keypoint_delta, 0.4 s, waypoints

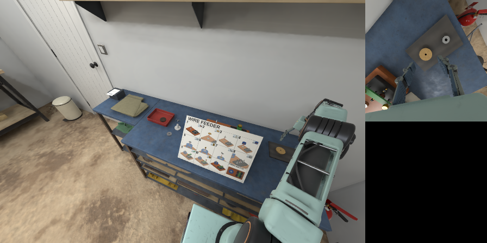R 677 637 445, 1 100 1, 68 0 -74, 72. Base. Camera 1543, 0 71 70, 100 0 0

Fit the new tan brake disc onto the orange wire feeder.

R502591504 B500500500
